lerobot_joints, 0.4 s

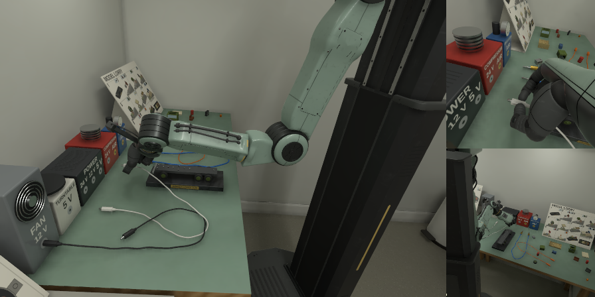R joints 5 8 94 -42 -86 110, 590 -194 817, 44 -15 -88, -32 -95 0, 0, tips 23 41 128, 25 67 131, 8 54 76, -13 52 68. Torso joints 660. Base. Camera 524 531 1263, -28 -85 -46, -96 27 9
{"j1.pos": 5.0, "j2.pos": 7.8, "j3.pos": 94.2, "j4.pos": -42.3, "j5.pos": -86.2, "j6.pos": 110.2, "grip.pos": 0, "thumb_x.pos": 23.2, "thumb_y.pos": 41.1, "thumb_z.pos": 128.2, "index_x.pos": 24.6, "index_y.pos": 66.9, "index_z.pos": 130.6, "middle_x.pos": 8.2, "middle_y.pos": 54.0, "middle_z.pos": 76.2, "ring_x.pos": -13.4, "ring_y.pos": 51.5, "ring_z.pos": 68.0, "t1.pos": 660.5, "forward.pos": 0.0, "left.pos": 0.0, "turn_left.pos": 0.0}

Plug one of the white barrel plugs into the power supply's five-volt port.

{"j1.pos": 5.5, "j2.pos": 10.4, "j3.pos": 86.8, "j4.pos": -42.6, "j5.pos": -82.2, "j6.pos": 112.8, "grip.pos": 0, "thumb_x.pos": 23.2, "thumb_y.pos": 45.3, "thumb_z.pos": 126.0, "index_x.pos": 25.6, "index_y.pos": 62.8, "index_z.pos": 128.1, "middle_x.pos": 8.3, "middle_y.pos": 53.8, "middle_z.pos": 76.3, "ring_x.pos": -13.4, "ring_y.pos": 51.0, "ring_z.pos": 67.8, "t1.pos": 660.5, "forward.pos": -0.1, "left.pos": 0.0, "turn_left.pos": 0.0}
